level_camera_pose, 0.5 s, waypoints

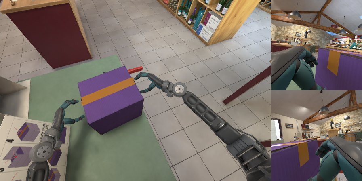R 21 579 399, -83 55 -4, -36 -48 80, 68, tips 15 5 124, 21 89 125, 4 89 125, -12 89 121. L -297 585 248, 56 55 62, 41 47 -78, 68, tips 15 -5 124, 21 -88 126, 4 -89 125, -13 -89 122. Base. Head -25 58. Camera 752, 0 85 53, 100 0 0
R505645350417555496464452580068t500500500i500500500m500500500r500500500 L426646312556555562541547422068t500500500i500500500m500500500r500500500 B500500500 E500500

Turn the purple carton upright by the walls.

R501647348417556495463452580069 L430649314556556562541547421069t500501500m501500500
